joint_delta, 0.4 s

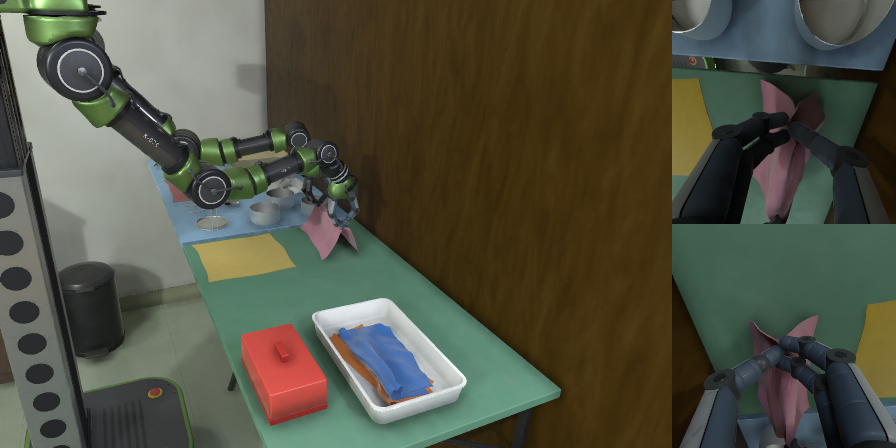R joints -12 35 67 -9 -63 -167, 728 -103 905, -1 0 -100, -100 1 1, 0, tips 0 -9 142, 12 4 143, -12 -5 144. L joints -12 35 67 -8 -63 -167, 728 96 906, -1 0 -100, 100 0 -1, 0, tips 0 14 143, 12 -4 143, -12 1 146. Torso joints 643. Base. Camera 126 -1384 1523, 38 83 -40, 91 -40 3

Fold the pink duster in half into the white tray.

R502530503504468492500t500512495i500493497m500490494 L502525511503464492500t500485494i500506497m500514492 B500500500
